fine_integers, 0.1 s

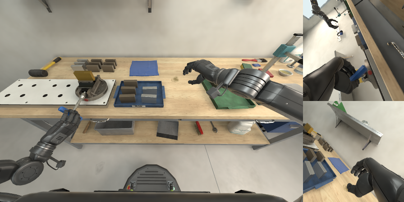R 484 -172 173, 53 26 -81, 69 43 58, 31, tips 15 24 124, 21 70 125, 5 69 125, -13 70 122, -27 72 109. L 345 389 48, 94 33 -8, -34 91 -24, 16, tips 17 -32 124, 20 -64 125, 4 -63 125, -12 -61 121, -28 -61 109. Camera 83 1 464, 65 0 -76, 1 -100 0
48426,-17150,17264,13349,23452,7185,3086,1491,2364,12405,2124,6962,12498,454,6938,12524,-1275,7027,12213,-2723,7234,10947,34505,38876,4840,-4776,15859,698,1613,1743,-3221,12358,1999,-6399,12528,419,-6269,12475,-1247,-6098,12122,-2753,-6091,10888

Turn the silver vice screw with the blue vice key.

48407,-17124,17274,13358,23459,7190,3089,1500,2359,12401,2128,6969,12496,457,6932,12527,-1272,7034,12210,-2716,7299,10945,34560,39015,4847,-1210,15139,4225,134,1480,-5715,11359,1985,-4652,11958,397,-5669,12245,-1227,-5885,12017,-2772,-6149,10869
